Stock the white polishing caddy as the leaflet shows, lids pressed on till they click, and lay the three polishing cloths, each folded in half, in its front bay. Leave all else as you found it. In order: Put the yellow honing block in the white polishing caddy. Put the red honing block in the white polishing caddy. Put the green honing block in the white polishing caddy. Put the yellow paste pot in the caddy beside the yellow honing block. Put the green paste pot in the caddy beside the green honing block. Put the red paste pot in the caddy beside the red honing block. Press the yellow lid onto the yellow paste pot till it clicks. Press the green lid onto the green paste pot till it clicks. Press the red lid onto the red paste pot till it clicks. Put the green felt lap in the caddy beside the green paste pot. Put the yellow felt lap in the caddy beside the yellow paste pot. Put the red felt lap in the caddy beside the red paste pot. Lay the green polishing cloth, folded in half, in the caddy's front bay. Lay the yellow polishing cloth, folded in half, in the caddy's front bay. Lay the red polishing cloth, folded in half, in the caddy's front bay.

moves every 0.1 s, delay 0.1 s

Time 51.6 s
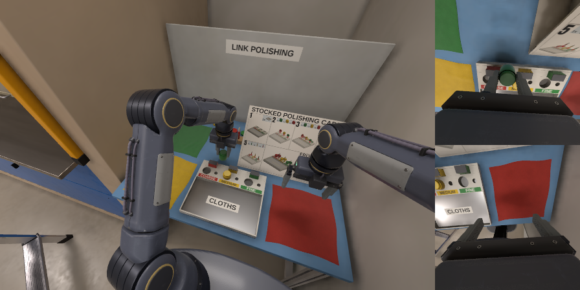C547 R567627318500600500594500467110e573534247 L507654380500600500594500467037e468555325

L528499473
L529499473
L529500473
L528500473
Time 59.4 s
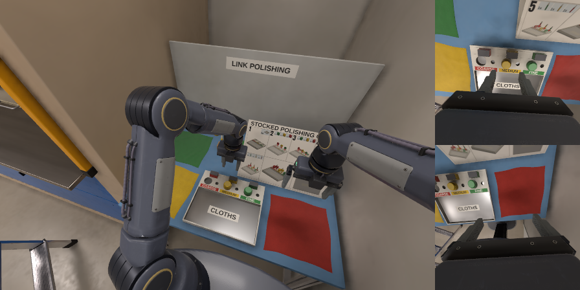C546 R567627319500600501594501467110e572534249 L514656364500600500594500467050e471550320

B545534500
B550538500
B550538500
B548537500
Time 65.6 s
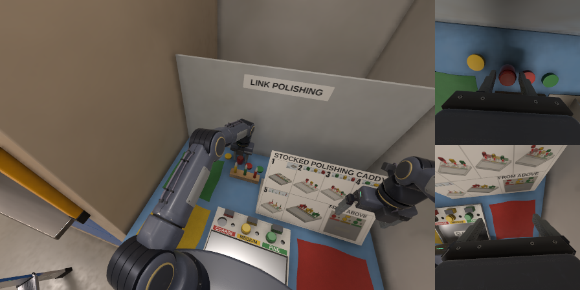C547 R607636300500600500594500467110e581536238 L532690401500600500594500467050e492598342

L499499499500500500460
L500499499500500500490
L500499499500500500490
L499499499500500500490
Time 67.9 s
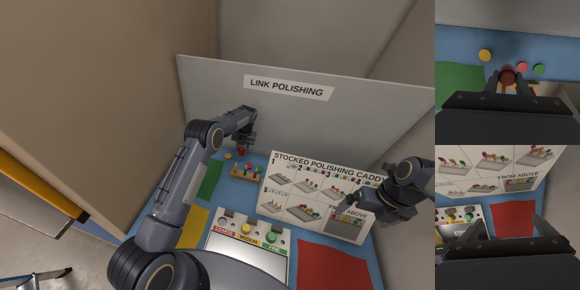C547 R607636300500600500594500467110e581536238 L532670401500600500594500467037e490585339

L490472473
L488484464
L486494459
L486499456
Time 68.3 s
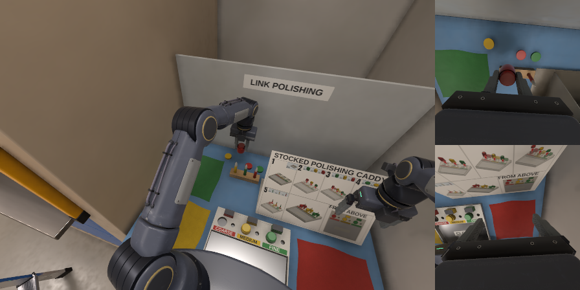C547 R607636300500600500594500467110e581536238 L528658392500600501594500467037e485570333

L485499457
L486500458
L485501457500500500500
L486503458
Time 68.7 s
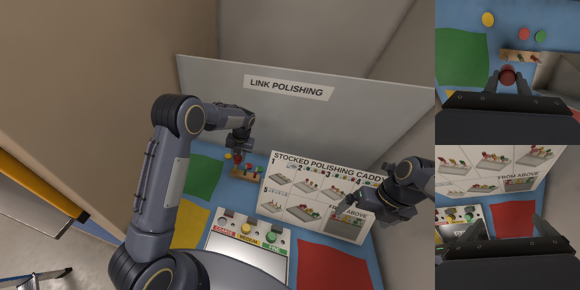C547 R607636300500600500594500467110e581536238 L523658376500600501594500467037e478557324

L486505457
L486507457
L486508458
L486509458
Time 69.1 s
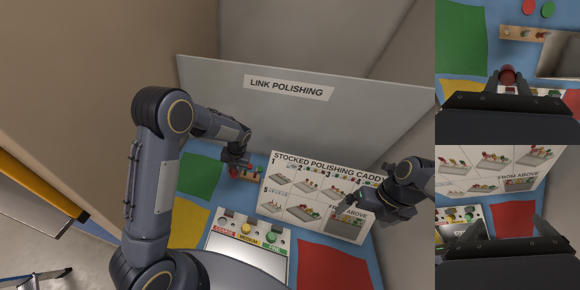C547 R607636300500600500594500467110e581536239 L517660357500600501594500467037e474549316

L486509458
L486508458
L486508458
L486509458
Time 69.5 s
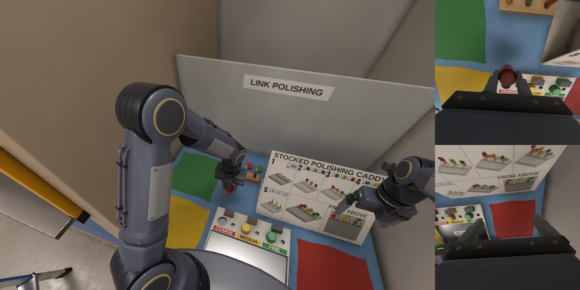C547 R607636300500600500594500467110e581536239 L511664340500600501594500467037e472544310

L486510458
L487515462
L489521467
L493528478
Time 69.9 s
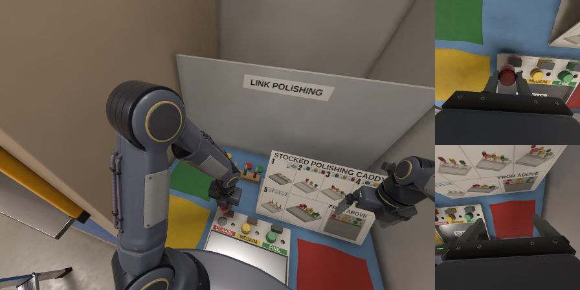C547 R607636300500600500594500467110e581536239 L506669324500600501594500467037e473541305

L497529491
L498523497
L499514499
L499506499
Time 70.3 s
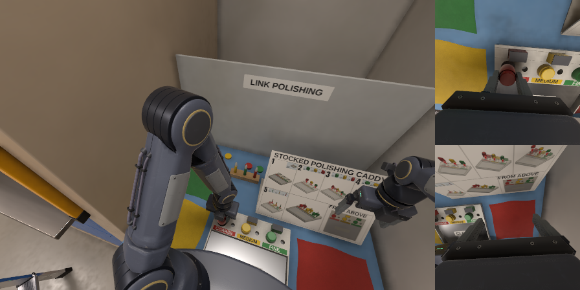C547 R607636300500600500594500467110e581536239 L504680318500600500594500467037e484546308

hold
hold
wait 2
L500500500
hold
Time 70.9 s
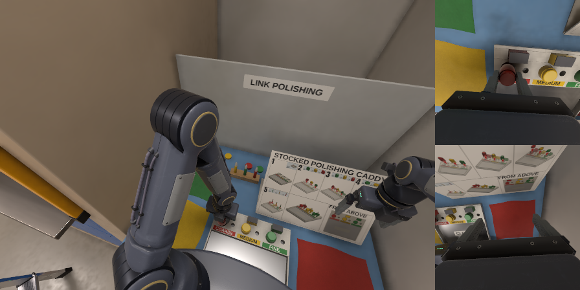C547 R607636300500600500594500467110e581536239 L504682318500600501594500467037e486547309

hold
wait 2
L500501500499501500500
L500503500
L500504500
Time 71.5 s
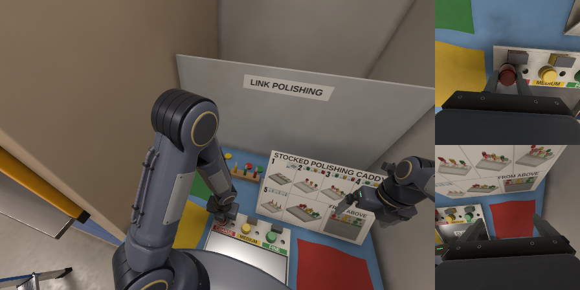C547 R607636300500600501594500467110e581536239 L504682318500600500594500466037e486548310

L499504499
L499505499
L499505499
L500505500
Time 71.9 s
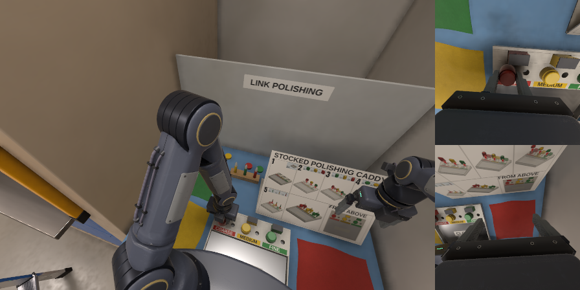C547 R607636300500600500594500467110e581536239 L504685318500600500594500466037e487550311

L499505499
L499505499
L499504499
L500504500
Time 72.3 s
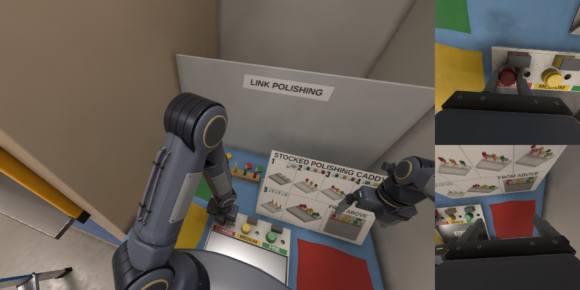C547 R607636300500600500594500467110e581536239 L504687318500600499594500466037e490551312

L499504500
hold
L499499499
hold
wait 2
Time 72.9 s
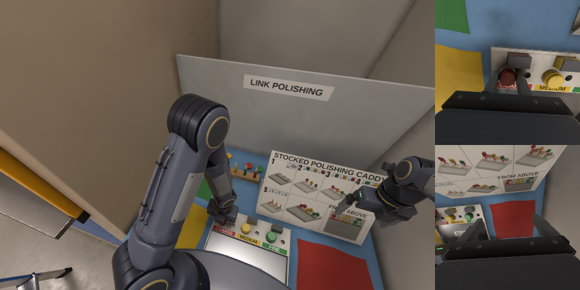C547 R607636300500600500594500467110e581536239 L505688318500600500594500466037e491552312

hold
hold
L499500500500500500513
hold
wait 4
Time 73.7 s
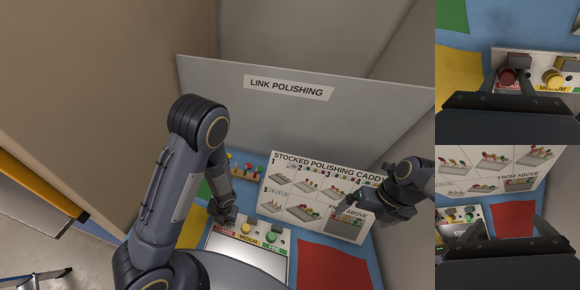C547 R607636300500600500594500467110e581536239 L504688318500600500594500466050e491552313

L499499499
L499495499
L499489499
L499480499
L499472501
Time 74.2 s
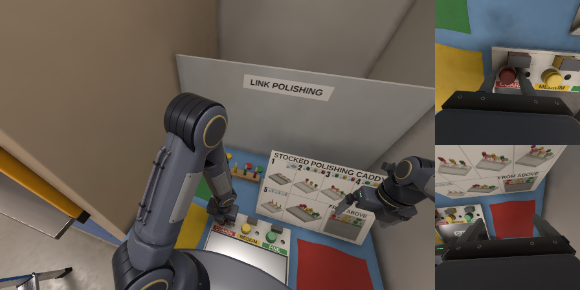C547 R607636300500600500594500467110e581536239 L504687318500600500594500466050e489551312

L500469510
L500472521
L500480532500499500500
L500487538
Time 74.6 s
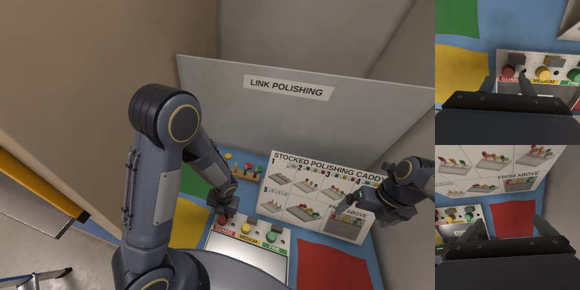C547 R607636300500600501594500467110e581536239 L505674323500600500594500466050e477544308

L501491541
L501492541
L500492542
L500492543
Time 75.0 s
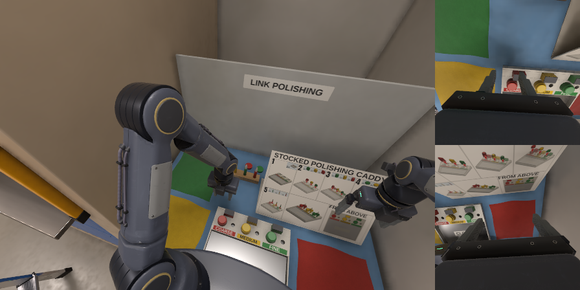C547 R607636300500600500594500467110e581536239 L505670337500600499594500467050e471546313

L501491542
L501492541
L501492541
L501493542
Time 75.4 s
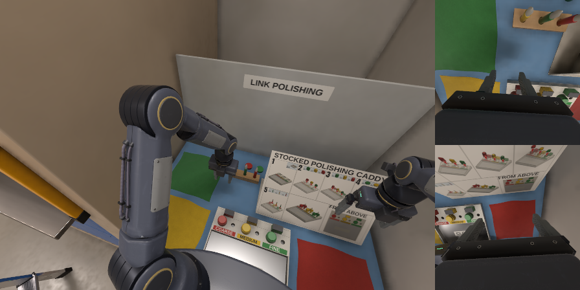C547 R607636300500600501594500467110e581536239 L506666357500600499594500467050e469550319

L502493542501499500500
L503495542
L505497541
L506500541501500500503
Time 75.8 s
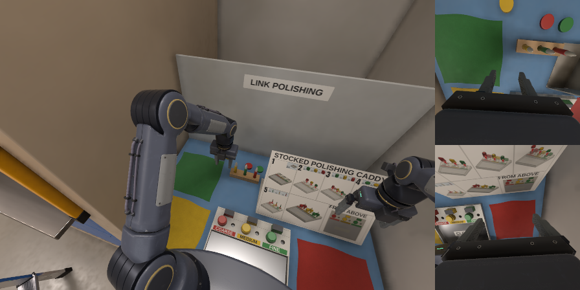C547 R607636300500600501594500467110e581536239 L507664375500600500595500468050e470556326

L507502541
L508504541
L509505541
L510507541
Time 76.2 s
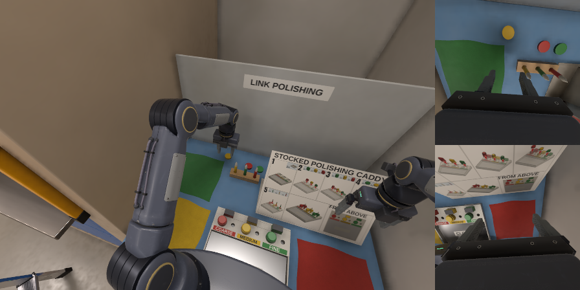C547 R607636300500600501594500467110e581536238 L510664390500600500595500468053e475567334

L509513537
L508521532
L505531522
L502536512
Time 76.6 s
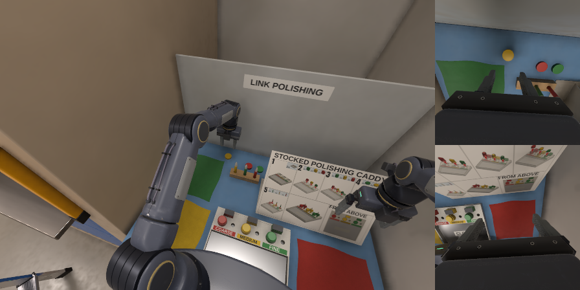C547 R607636300500600501594500467110e581536238 L514670408500600500595500468053e481585342

L500536505
L499532501
L500523499
L499514499
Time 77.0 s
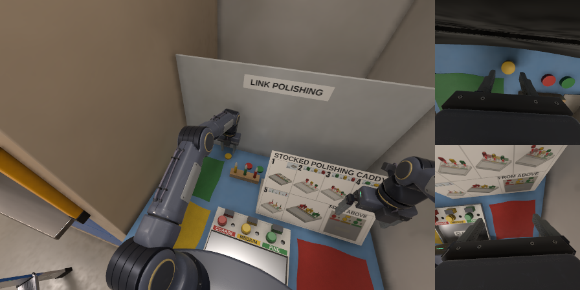C547 R607636300500600501594500467110e581536238 L515685411500600500595500468053e483598345

L499506499
hold
hold
hold
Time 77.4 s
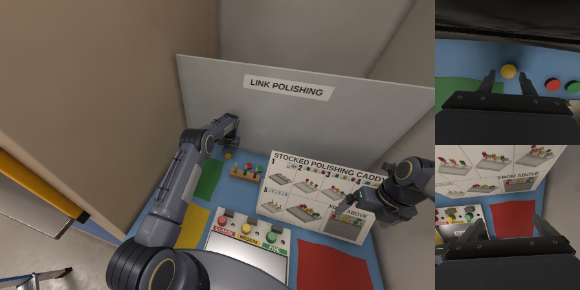C547 R607636300500600500594500467110e581536238 L515689411500600500595500468053e483600346

hold
hold
L500498499
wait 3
L499500499
L499502499
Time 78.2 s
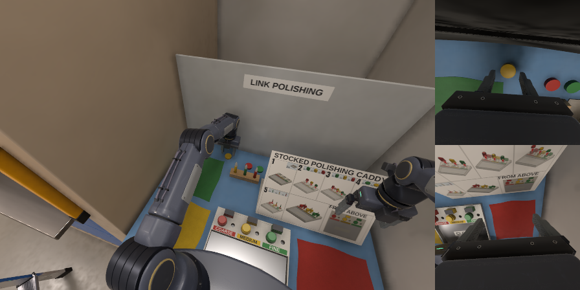C547 R607636300500600500594500467110e581536238 L515689411500600500595500468053e484600346

L499505498
L500507498
L500508498499501500500
L500509499
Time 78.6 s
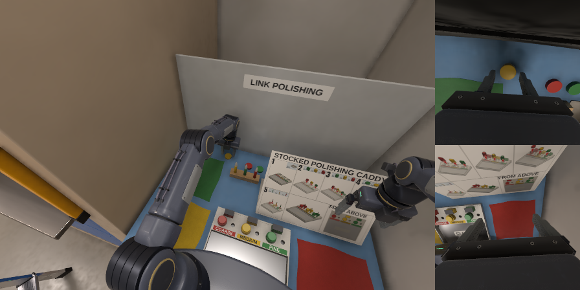C547 R607636300500600500594500467110e581536238 L515691411500600500595500468053e484601346

L500509499
L500508499
L500505499
L499502499
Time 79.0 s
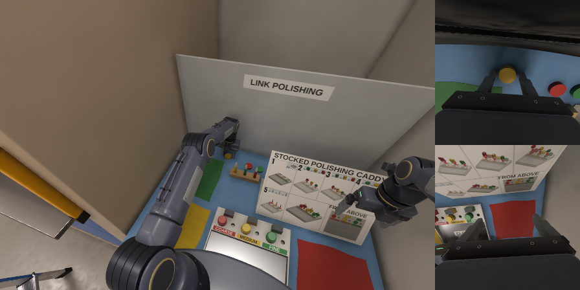C547 R607636300500600500594500467110e581536238 L516695411500600499594500467053e484605346

hold
L499500498
hold
L500499499
hold
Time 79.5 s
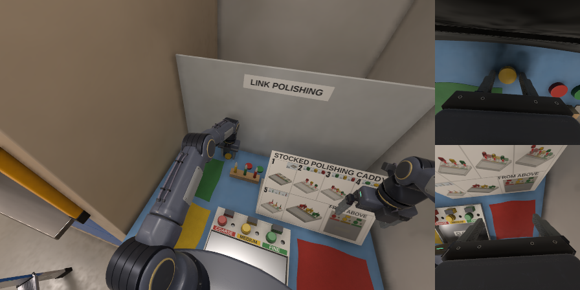C547 R607636300500600500594500467110e581536238 L516696411500600500594500467053e484605346

L500499499500500499500
hold
hold
L499499499500500500460
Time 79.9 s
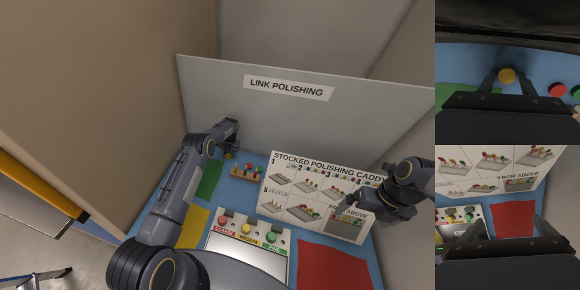C547 R607636300500600500594500467110e581536238 L516696411500600500594499467053e484605346

L499499499500500500460
L499500499500500500460
hold
L499499499
L499499499500500500461
hold
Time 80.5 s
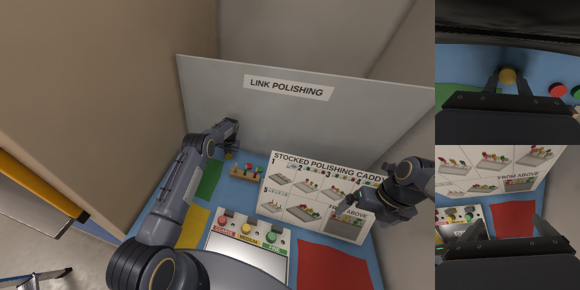C547 R607636300500600500594500467110e581536238 L516696411500600499594499467038e484606346

hold
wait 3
L499494499
L499488499
L500478499
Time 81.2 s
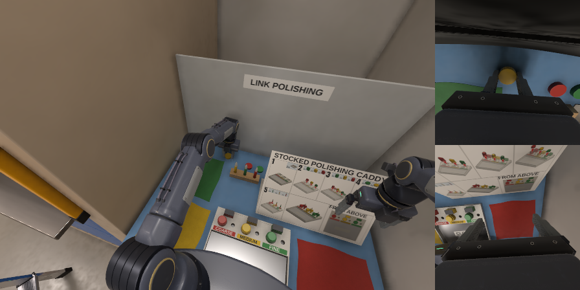C547 R607636300500600500594500467110e581536238 L516695411500600499594499467038e484605346

L500470498
L500461499
L499457498
L498456494
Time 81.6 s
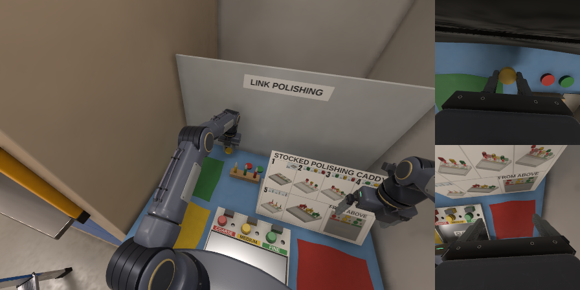C547 R607636300500600500594500467110e581536238 L516682411500600500594499467038e483597345

L498458488
L496466477
L494476467
L492485458
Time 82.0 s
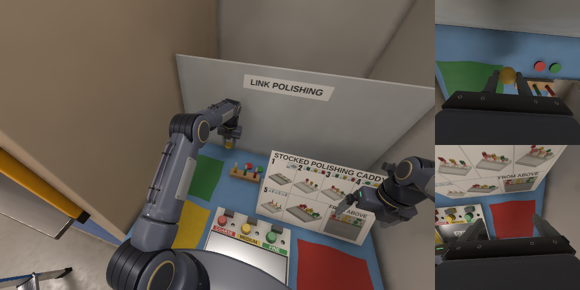C547 R607636300500600500594500467110e581536238 L515666404500600500594499467038e480582341

L492493456
L492497454
L493498455
L495498455
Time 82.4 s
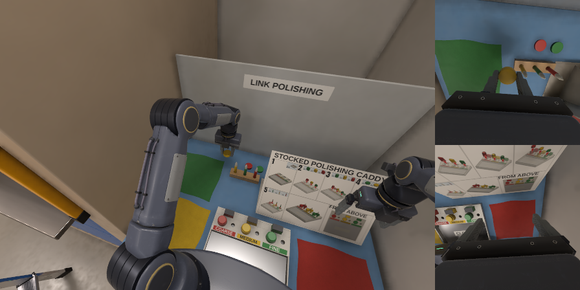C547 R607636300500600500594500467110e581536238 L512664387500600500594499467038e475565332

L498498454
L501500456
L504501455
L507502456
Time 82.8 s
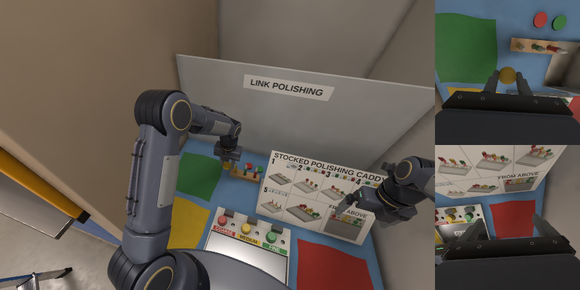C547 R607636300500600500594500467110e581536239 L511663370501600500594499467038e472555324

L510503457500500500500
L512505456
L512505457
L513505457e510493487
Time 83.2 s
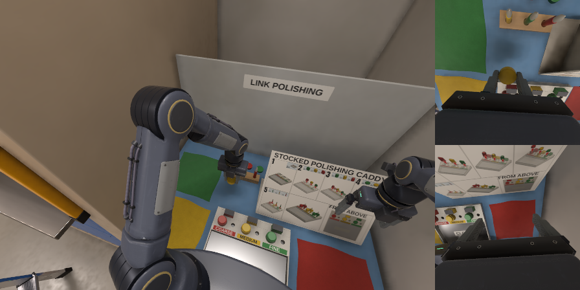C547 R607636300500600500594500467110e581536239 L515665352500600500594500467038e475549316

L513504457500500500500e511494487
L512504457
L512505457
L513505456500500500500
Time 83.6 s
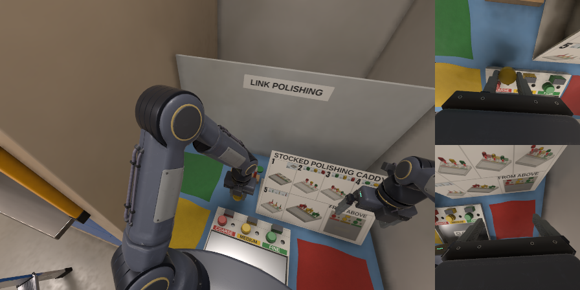C547 R607636300500600500594500467110e581536239 L521668332500600500594500467038e479546310

L513505458
L512507459
L511512461
L508520472
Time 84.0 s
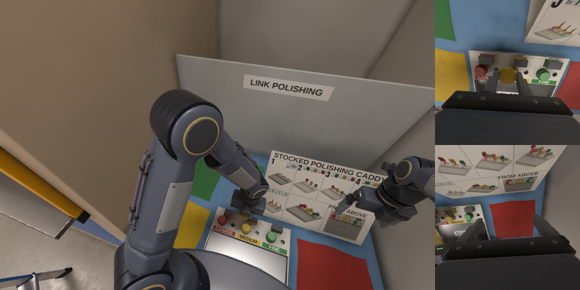C547 R607636300500600500594500467110e581536239 L526671315500600500594500467038e487545303

L504525486
L500522495
L499514498
L499506499
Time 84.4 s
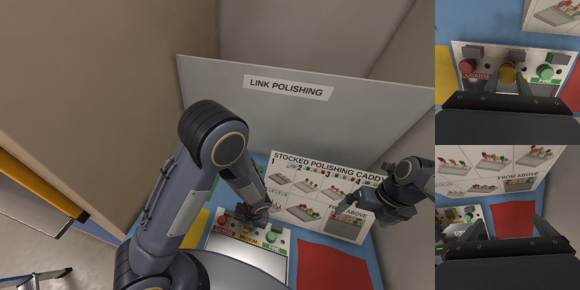C547 R607636300500600500594500467110e581536239 L528680309500600500594500467038e497549301

L499502500
hold
hold
hold
hold
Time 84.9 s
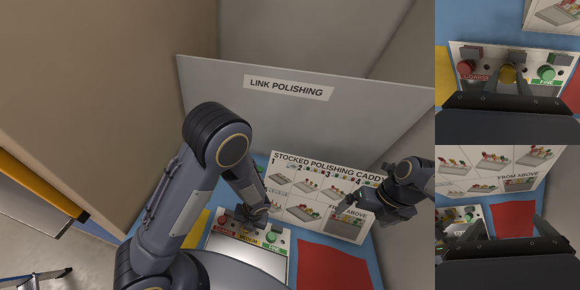C547 R607636300500600501594500467110e581536239 L528681310500600500594500467038e499550302

hold
L498500500
L498502501
L498503501
L499503500
L499502499
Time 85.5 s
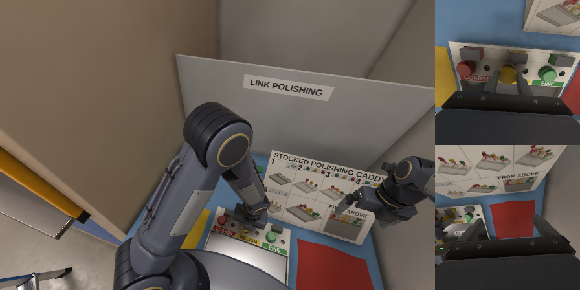C547 R607636300500600500594500467110e581536239 L528682310500600500594500467038e499551302

L499503499
L499503499
L499503500
L499503500
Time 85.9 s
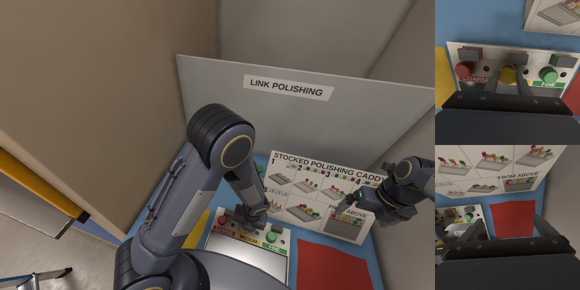C547 R607636300500600500594500467110e581536239 L528683310500600500594500467038e500551302

L499503499
L499503499
L499502499
L499499499
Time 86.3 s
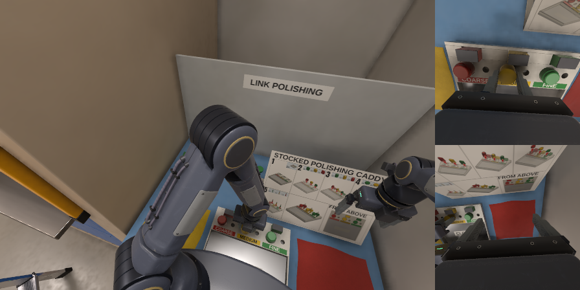C547 R607636300500600501594500467110e581536239 L528684310500600500594500467038e501552303

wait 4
L499500500
hold
hold
L499501499
L499502499
hold
L499503499
L499504499
